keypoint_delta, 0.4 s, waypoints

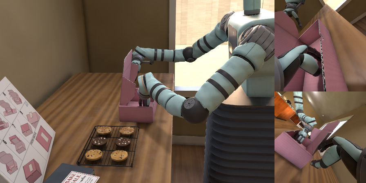R -30 463 1390, -16 79 -59, -19 -61 -77, 40, tips 13 13 105, 17 65 105, 3 66 106. L 17 563 1174, 0 100 0, 25 0 -97, 39, tips 13 -13 105, 18 -65 106, 3 -65 105. Base. Camera 1378, -1 37 93, 100 3 0

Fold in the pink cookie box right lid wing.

R533498456503506512498504503t499500500i500501501m500500500 L500506500501499493499500501t500501499i500496500m500499500 B500500500
